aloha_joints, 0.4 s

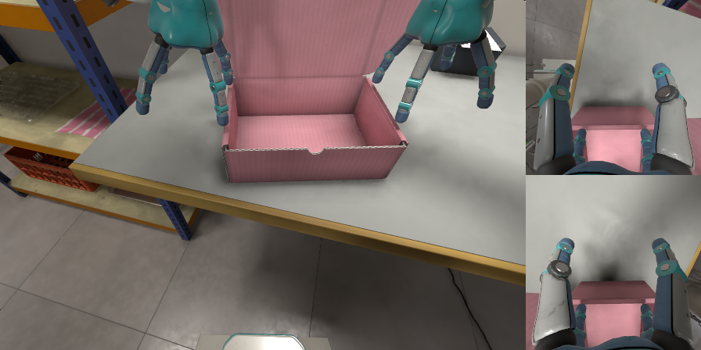R joints 72 44 -82 88 76 -85 -77, 486 -231 893, 0 -21 -98, -74 66 -14, 126, tips 0 -73 123, 73 0 123, 0 73 123, -73 0 124. L joints 82 28 -91 82 84 -81 -62, 469 115 892, -1 19 -98, 68 72 14, 126, tips 0 73 123, 73 0 123, 0 -72 123, -72 0 123. Torso joints 503. Base. Head 1 51. Camera 153 2 1091, 63 1 -78, 2 -100 0
[1.431, 0.487, -1.582, 1.424, 1.473, -1.415, -1.076, 1.00, 0.000, 0.073, 0.123, 0.073, 0.000, 0.123, 0.000, -0.072, 0.123, -0.072, 0.000, 0.123, 1.264, 0.760, -1.429, 1.542, 1.329, -1.482, -1.339, 1.00, 0.000, -0.073, 0.123, 0.073, 0.000, 0.123, 0.000, 0.073, 0.123, -0.073, 0.000, 0.124, 0.503, 0.000, 0.000, 0.000, 0.024, 0.889]

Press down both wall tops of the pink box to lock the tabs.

[1.395, 0.448, -1.593, 1.342, 1.455, -1.389, -1.104, 1.00, 0.000, 0.073, 0.123, 0.072, 0.000, 0.123, 0.000, -0.072, 0.123, -0.073, 0.000, 0.124, 1.239, 0.709, -1.442, 1.439, 1.307, -1.443, -1.404, 1.00, 0.000, -0.073, 0.123, 0.073, 0.000, 0.123, 0.000, 0.072, 0.124, -0.073, 0.000, 0.123, 0.503, 0.000, 0.000, 0.000, 0.024, 0.889]
